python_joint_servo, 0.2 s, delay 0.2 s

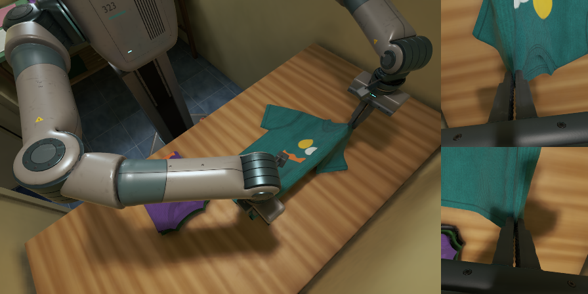R joints 89 17 -99 71 -88 80 -34, 719 -83 918, 1 0 -100, 100 -3 1, 4. L joints 86 39 -93 68 -91 83 -62, 737 349 918, 1 0 -100, -100 3 -1, 5. Torso joints 731. Base. Camera 804 -192 1540, -43 23 -87, 64 76 -11
right.servo_j([1.554, 0.297, -1.731, 1.241, -1.543, 1.400, -0.600])
right.gripper.move(0.004)
left.servo_j([1.503, 0.683, -1.630, 1.194, -1.588, 1.446, -1.090])
left.gripper.move(0.005)
torso.move(0.731)
base.move(0.000, 0.000, 0.000)

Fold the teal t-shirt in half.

right.servo_j([1.637, 0.309, -1.707, 1.287, -1.538, 1.439, -0.562])
right.gripper.move(0.003)
left.servo_j([1.581, 0.716, -1.604, 1.250, -1.588, 1.492, -1.068])
left.gripper.move(0.003)
